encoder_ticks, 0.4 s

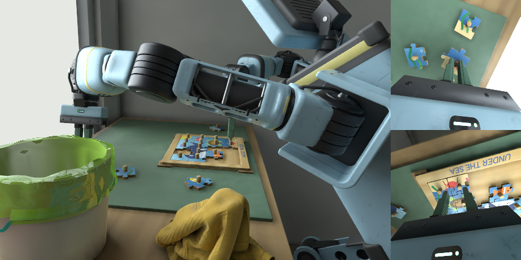R joints 144 26 -100 111 102 -82 53, 468 -73 65, 2 0 -100, -49 87 -1, 33. L joints 145 34 -120 54 104 -93 -43, 656 405 74, -12 21 -97, 85 53 1, 10. Torso joints 229. Base. Camera -9 836 348, 55 -79 -26, -81 -58 4
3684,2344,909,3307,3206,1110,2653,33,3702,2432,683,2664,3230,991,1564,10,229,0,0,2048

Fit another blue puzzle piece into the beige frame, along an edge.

3687,2423,878,3212,3208,1095,2769,33,3775,2480,681,2968,3217,1022,1640,0,230,0,0,2048
